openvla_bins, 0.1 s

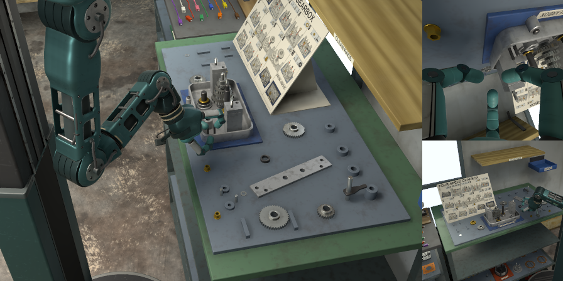R 6 -26 1516, 62 17 76, 5 -98 17, 31, tips 0 -24 136, 21 12 136, -20 12 136. Base. Camera 1941, -1 -75 -66

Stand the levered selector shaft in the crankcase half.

138 134 120 145 141 143 53 128 128 128 128 128 128 128 128 128 128 128 128
